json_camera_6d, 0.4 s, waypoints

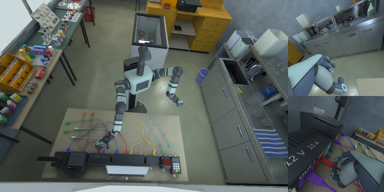R -406 483 1195, -15 85 51, -99 -15 -4, 0, tips 14 32 89, 19 45 91, 6 38 53, -8 36 48. L 392 123 1426, 9 82 56, -87 34 -36, 22, tips 14 -15 91, 13 -63 92, 6 -36 63, -8 -34 55. Base. Camera 1336, 12 -55 -83
{"right": {"position": [-0.406, 0.483, 1.195], "rotation": [-0.042, 0.505, -0.862, -0.988, -0.149, -0.039], "gripper": 0.000, "thumb": [0.014, 0.032, 0.089], "index": [0.019, 0.045, 0.091], "middle": [0.006, 0.038, 0.053], "ring": [-0.008, 0.036, 0.048]}, "left": {"position": [0.392, 0.123, 1.426], "rotation": [0.489, 0.457, -0.743, -0.867, 0.344, -0.359], "gripper": 0.022, "thumb": [0.014, -0.015, 0.091], "index": [0.013, -0.063, 0.092], "middle": [0.006, -0.036, 0.063], "ring": [-0.008, -0.034, 0.055]}, "base": [0.000, 0.000, 0.000]}

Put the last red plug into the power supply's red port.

{"right": {"position": [-0.404, 0.488, 1.189], "rotation": [-0.040, 0.506, -0.862, -0.988, -0.147, -0.040], "gripper": 0.000, "thumb": [0.017, 0.044, 0.083], "index": [0.019, 0.033, 0.084], "middle": [0.006, 0.038, 0.053], "ring": [-0.008, 0.037, 0.047]}, "left": {"position": [0.392, 0.124, 1.426], "rotation": [0.496, 0.449, -0.744, -0.863, 0.350, -0.364], "gripper": 0.022, "thumb": [0.014, -0.015, 0.091], "index": [0.013, -0.063, 0.092], "middle": [0.006, -0.036, 0.063], "ring": [-0.008, -0.033, 0.055]}, "base": [0.000, 0.000, 0.000]}
